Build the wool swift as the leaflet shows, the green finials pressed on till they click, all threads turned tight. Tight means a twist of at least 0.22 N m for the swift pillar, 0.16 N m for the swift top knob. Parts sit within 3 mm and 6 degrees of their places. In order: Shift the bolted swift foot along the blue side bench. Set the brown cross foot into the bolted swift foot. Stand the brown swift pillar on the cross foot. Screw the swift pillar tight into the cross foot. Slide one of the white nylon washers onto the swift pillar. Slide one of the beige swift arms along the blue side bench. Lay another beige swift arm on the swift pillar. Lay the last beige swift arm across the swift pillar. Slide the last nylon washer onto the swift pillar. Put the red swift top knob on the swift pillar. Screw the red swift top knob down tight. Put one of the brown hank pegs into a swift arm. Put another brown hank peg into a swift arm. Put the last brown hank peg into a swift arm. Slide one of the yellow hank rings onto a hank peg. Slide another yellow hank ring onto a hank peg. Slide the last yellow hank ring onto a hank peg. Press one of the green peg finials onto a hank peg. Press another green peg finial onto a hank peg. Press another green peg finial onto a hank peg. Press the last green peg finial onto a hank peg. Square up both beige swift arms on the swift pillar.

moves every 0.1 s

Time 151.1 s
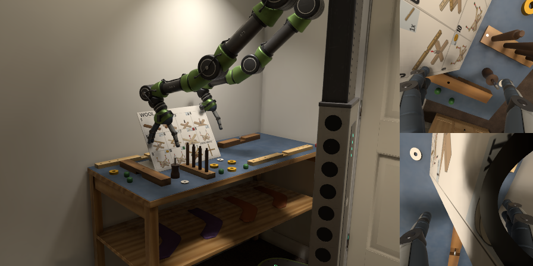C512 R513601761500600500413500549126t500425646i512574647m488574647e569515729 L459601665500600500587500451126t500575645i512426647m488426647e515514633

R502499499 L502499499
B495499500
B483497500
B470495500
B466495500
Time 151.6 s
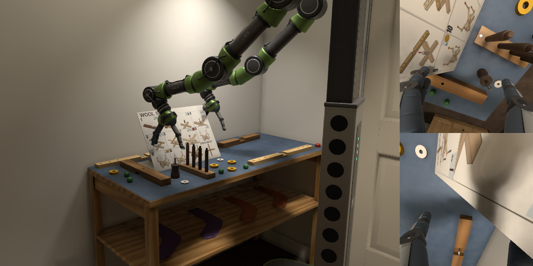C512 R520602758501600500413501549126t500425646i512574647m488574647e575515727 L466602662501600500587499451126t500575645i512426647m488426647e521515631

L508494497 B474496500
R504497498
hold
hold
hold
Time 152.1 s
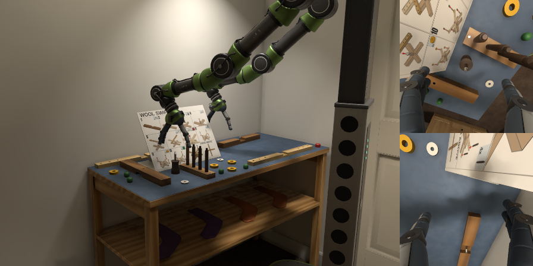C512 R525601757500600500413500549126t500425646i512574647m488574647e581513725 L471601660500600500587500451126t500575645i512426647m488426647e526513629

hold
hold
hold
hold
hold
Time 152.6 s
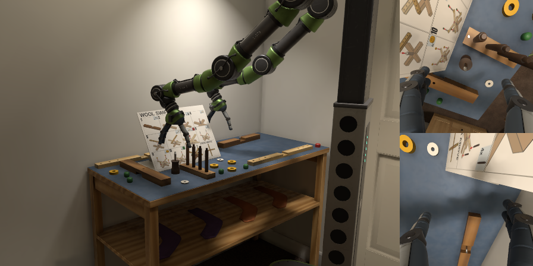C512 R526600756500600500413500549126t500425646i512574647m488574647e582515725 L472600660500600500587500451126t500575645i512426647m488426647e527515628

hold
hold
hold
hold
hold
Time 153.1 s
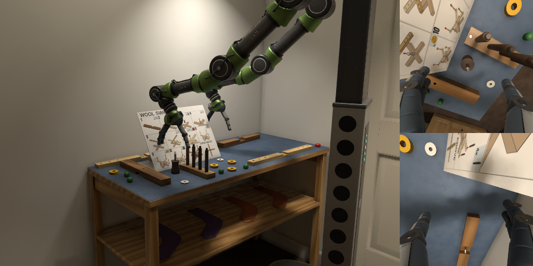C512 R525601757500600500413500549126t500425646i512574647m488574647e581515725 L471601660500600500587500451126t500575645i512426647m488426647e527515629

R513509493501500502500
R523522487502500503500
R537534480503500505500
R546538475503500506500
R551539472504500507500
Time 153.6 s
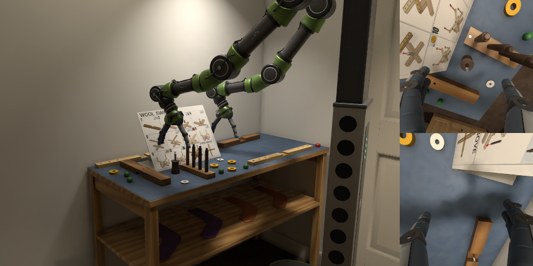C512 R536611751495600503413495549126t500425646i512574647m488574647e593526718 L471601660500600500587500451126t500575645i512426647m488426647e527514629

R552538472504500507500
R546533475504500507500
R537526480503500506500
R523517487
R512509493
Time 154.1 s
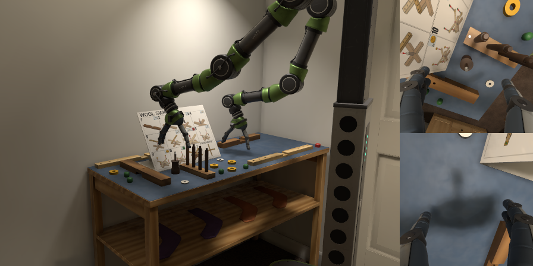C512 R550622742487599507414486549126t500425646i512574647m488574647e613537707 L471601660500600500587500451126t500575645i512426647m488426647e526514629

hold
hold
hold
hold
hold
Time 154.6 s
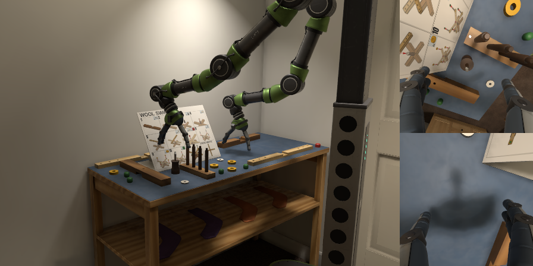C512 R551623742487599507414485549126t500425646i512574647m488574647e614537706 L471601660500600500587500451126t500575645i512426647m488426647e526514629

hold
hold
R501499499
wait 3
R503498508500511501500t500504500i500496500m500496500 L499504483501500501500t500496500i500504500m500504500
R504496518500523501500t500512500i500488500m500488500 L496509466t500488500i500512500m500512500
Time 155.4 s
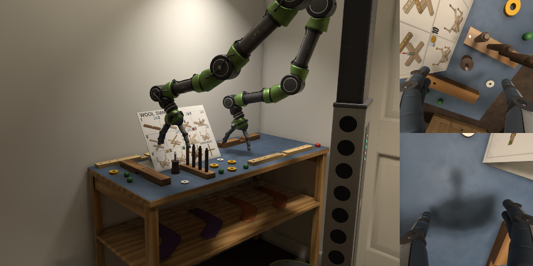C512 R551622742487599507415485550126t500426646i512573647m488573647e615537706 L471601660500600500587500451126t500574646i512427647m488427647e527515628

R505495528500536502500 L495514448501500502500t500488500i500512500m500512500
R505493534499545502500t500511499i500490499m500490499 L496516437t500489500i500511500m500511500
R506493537499549503500t500511499i500489499m500489499 L498516431501500501500t500489500i500511500m500511500
R506493539499551503500t500511500i500489500m500489500 L501515428i500506500m500506500
R507493539499552503500t500505500i500499500m500499500 L503514426t500491501i500506501m500506501
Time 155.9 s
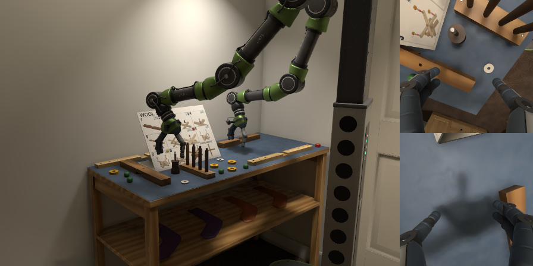C512 R553620755490599513455484588093t500445645i512554646m488554646e615537711 L469607637499600502587502451094t500556646i512445647m488445647e531523616

R506493539499552503500t500511501i500492501m500492501 L506513426500500499500t500499500i500502500m500502500
R506493539499552503500t500503500i500496500m500496500 L506512426t500497500i500504500m500504500
R506493539498552503500t500504500 L506512427500499500500t500499499i500503499m500503499
R506493539498552503500t500503500i500498500m500498500 L505512427t500488500i500508500m500508500
R506493539498552503500t500518499i500488500m500488500 L504512427500500502500t500499500i500501500m500501500
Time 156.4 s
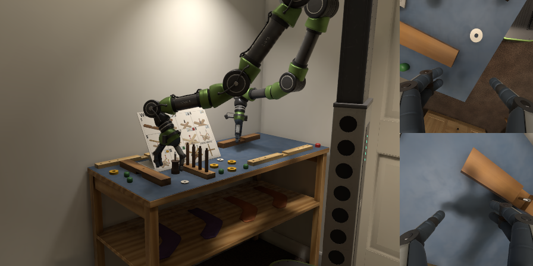C512 R555618770497599516523485596080t500452646i512549647m488549647e617536717 L470612608499600503587502451083t500550646i512450647m488450647e536528603

R506493539498552503500t500500499i500498500m500498500 L504512426500500502500
R506493539498552503500t500496500 L505512426501500503500
R507493539498552503500t500491500 L505511426
R507494539498552503500 L506511426501500503500
R507495538498552503500 L507511427500500503500
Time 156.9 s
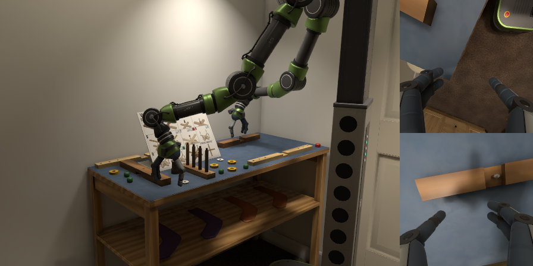C512 R558616786504599512581489558077t500452646i512546647m488546647e618535721 L470617580496600504587505451084t500551646i512450647m488450647e538529592

R506496537498552504500 L507510427500500504500
R506497536498552504500 L507509428500500504500
R506498535499552504500 L507509430500500504500
R506500533498551504500 L507507439500501503500
R506503531498551505500 L507506451500500503500
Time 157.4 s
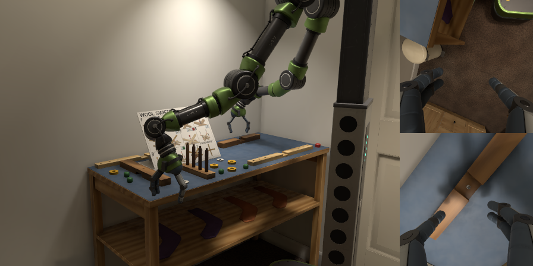C512 R560615800506600506600494493077t500452645i512546647m488546647e618533725 L472621552492599506587510451084t500551646i512450647m488450647e536527581

R505507527498550505500 L505503468500500502500
R504510523498548505500
R503511518499542505500 L502500493
R502510512499534505500 L501499498
R502507507500522503500
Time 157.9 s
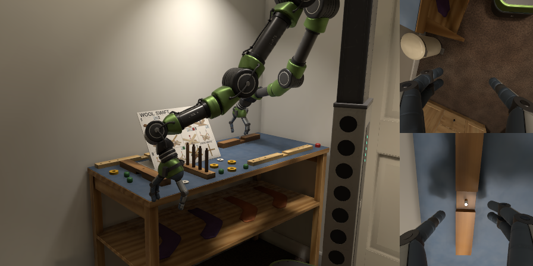C512 R562619808502600500577499437077t500452645i512546647m488546647e617532728 L473622544490599506587511451084t500551646i512450647m488450647e535525577

hold
R501501501
hold
hold
hold
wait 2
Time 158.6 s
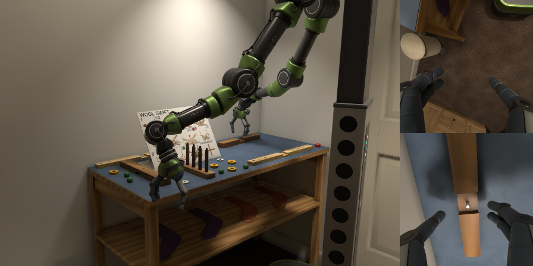C512 R562620809500600500571500429077t500452645i512546647m488546647e616532728 L473622544490599506587511451084t500551646i512450647m488450647e535526577

hold
L501498500
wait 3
R504509499t500504500i500496500m500496500
R505520499t500505500i500495500m500495500
R505529499500500501500t500505500
R504532500t500505500i500495500m500495500
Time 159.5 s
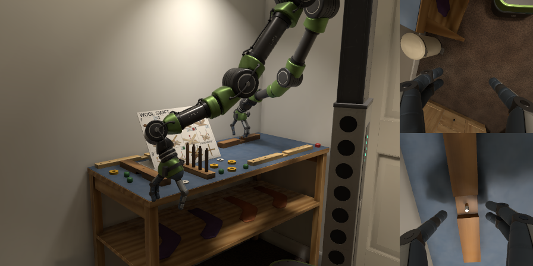C512 R562624809500600500571500429069t500456645i512543647m488543647e616531730 L473622544490599506587511451084t500551646i512450647m488450647e535526577

R502528500t500505500i500495500m500495500
R502521500t500505500i500495500m500495500
R502512499500500500500t500505500i500495500m500495500
R502506499t500505500i500495500m500495500
Rt500505500i500495500m500495500
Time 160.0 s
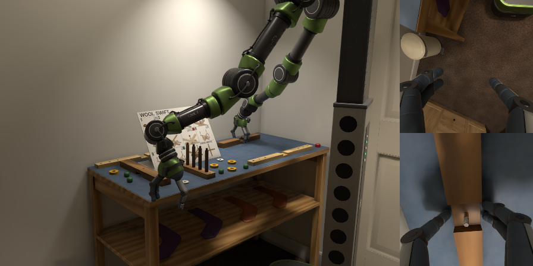C512 R563633809500600500571500429056t500463645i512536647m488536647e612526736 L473622544490599506587511451084t500551646i512450647m488450647e535526577

Rt500505500i500495500m500495500
Rt500505500i500495500m500495500
Rt500501500i500495500m500495500
Ri500495500m500495500
Rt500507499i500495499m500495499
Rt500521494i500485496m500485496
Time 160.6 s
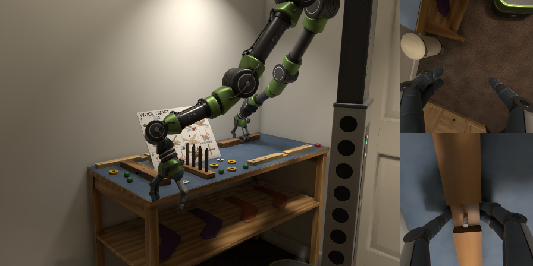C512 R563633809500600500571500429046t500467646i512530647m488530647e612526737 L473622544490599506587511451084t500551646i512450647m488450647e535526577

Rt500533487i500476492m500476492
Rt500536485i500473491m500473491
Ri500472491m500472491
R501498500 L502499498500501500500
R500491500 L506497489501506501500
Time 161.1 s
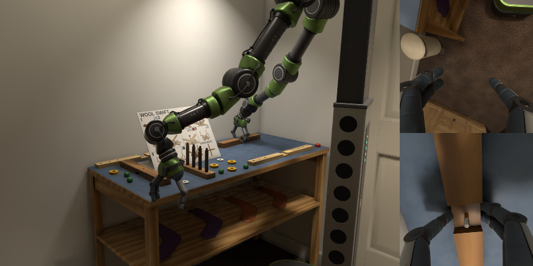C512 R563633809500600500571500429043t500470645i512530646m488530646e612526737 L473622544490599506586511451084t500551646i512450647m488450647e535526577

R500482499500499500500 L511494478502511501500
R502472496500496500500 L517491465502517502500
R505467491500491500500 L521489457503520503500
R510467482500485500500 L523488453503522503500
R514473473500480500500 L524487451503523504500
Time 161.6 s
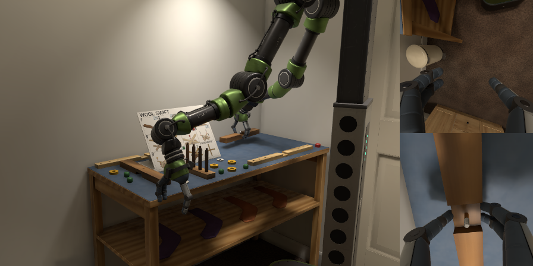C512 R564623806500600500578500437043t500470645i512530646m488530646e617532728 L479619530489599512572516433084t500551646i512450647m488450647e542529574

R518481465500477500500 L524487451503524504500
R521488459500475500500 L524487451502524504500
R523494455500475500500 L523488452502524503500
R524498452500474500500 L522488454502523503500
R524502452500474501500 L519489460502520503500
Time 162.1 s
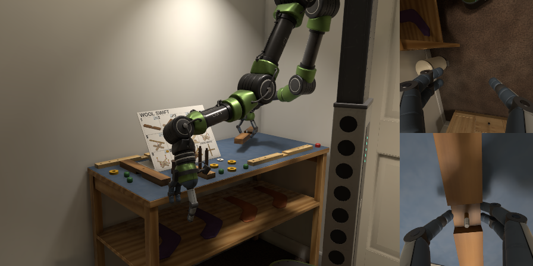C512 R572620789501600500594499466043t500470645i512530646m488530646e627539712 L487614512489597520547522414084t500551646i512450647m488450647e549530568

R524505453499474501500 L516491468501516503500
R522510457499475501500 L511494480
R519514463499476500500 L507496490
R515516471500479500500
R511515480500482500500
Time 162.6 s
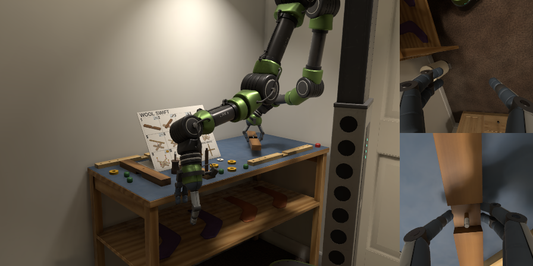C512 R579625774500600500600500497043t500470645i512530646m488530646e634541701 L490612505490597522536524410084t500551646i512450647m488450647e551530565

R507511489
R504506494
hold
hold
hold
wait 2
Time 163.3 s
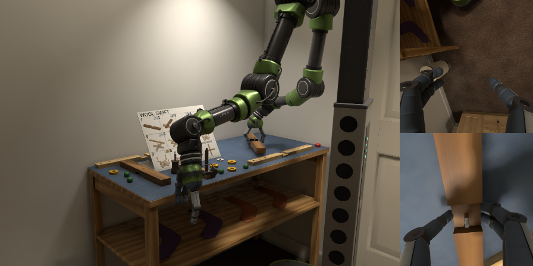C512 R580627772500600500600500505043t500470645i512530646m488530646e634541701 L490612505490597521537524410084t500551646i512450647m488450647e551530565

hold
hold
R501498501
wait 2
R502500500
R502502500
R502504500
R501505501500499500500
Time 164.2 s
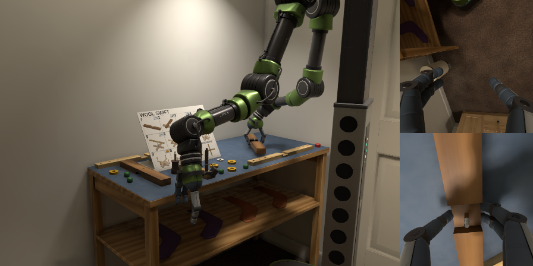C512 R580628772500600500600500505043t500470645i512530646m488530646e634541701 L490612505490597521537524410084t500551646i512450647m488450647e551530565

R501506501
R501506501
R501506501500500500500
R501506500
R501506500
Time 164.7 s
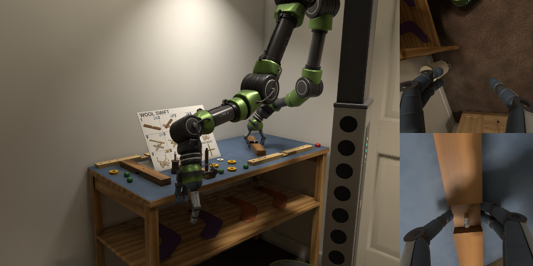C512 R580631772501600500600499505043t500470645i512530646m488530646e633541703 L490612505490597521537524410084t500551646i512450647m488450647e551530565

R501506500
R501506500
R501506500
R501505501
R501499500
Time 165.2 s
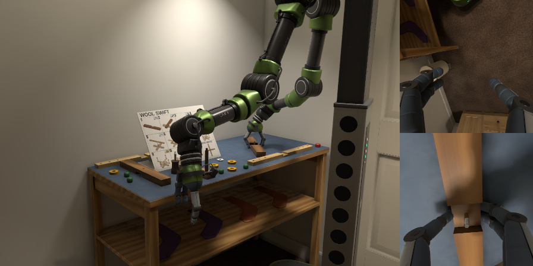C512 R580633772501600500600499505043t500470645i512530646m488530646e633541704 L490612505490597522537524410084t500551646i512450647m488450647e551530565

hold
hold
hold
hold
hold
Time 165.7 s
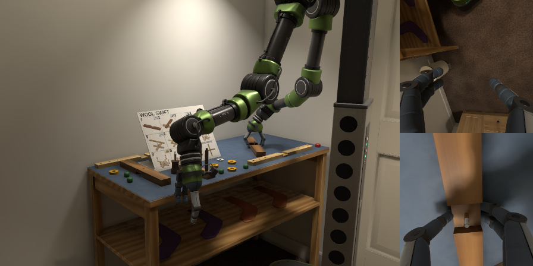C512 R580633772501600500600499505043t500470645i512530646m488530646e633541704 L490612505490597521537524410084t500551646i512450647m488450647e551530565

R501499500500500500500t500529489i500476492m500475492 L511494493500501500500
R501500500t500513497i500489498m500489498 L521488486499503500500
Rt500499500i500501500m500501500 L533481477499505500500
R502497500t500498500i500502500m500502500 L540477471498506500500
R502484500t500498500i500503500m500503500 L543476470498506499500
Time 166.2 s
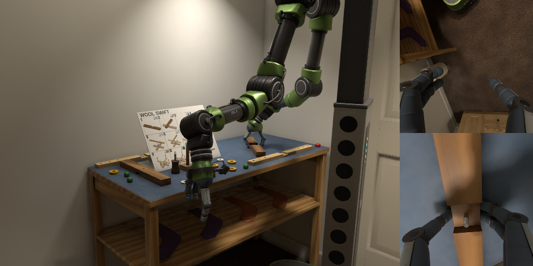C512 R580632772501600500600499505048t500467645i512532647m488532647e633541704 L499607498491597521532523408084t500551646i512450647m488450647e555531565

R501468499500499500500t500497500i500504500m500504500 L542476471498506499500
R499453493500494500500t500490500i500510500m500510500 L537479475498505499500
R498447483500488500500i500510500m500510500 L530484480499504499500
R496447470500482500500 L519489487499503500500
R494451459500478500500t500497501
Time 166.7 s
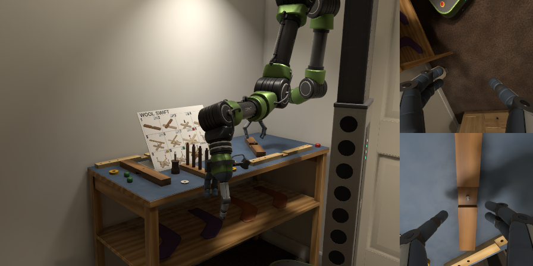C512 R579615767501600501598499518068t500457645i512542647m488542647e636541697 L511600489493598519527521406084t500551646i512450647m488450647e561533564

R493456451499476500500
R493460448499476500500
R495467453499479500500 L502499500
R496474461499484500500
R498484475499490500500
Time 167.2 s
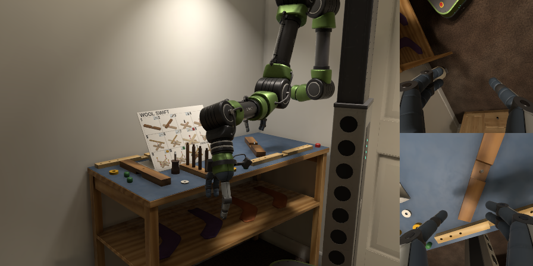C512 R576601749501600501590499544070t500456646i512543647m488543647e642541688 L512600489493598519526520406084t500551646i512450647m488450647e561533564

hold
hold
R501498499
R501499500
hold
hold
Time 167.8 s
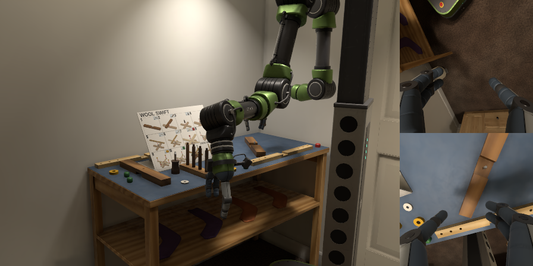C512 R575600747501600500588499547070t500456646i512543647m488543647e643541687 L512600489493598519526520406084t500551646i512450647m488450647e561533564

B500500498
B499501492
B499503482
B498504472
B497505463
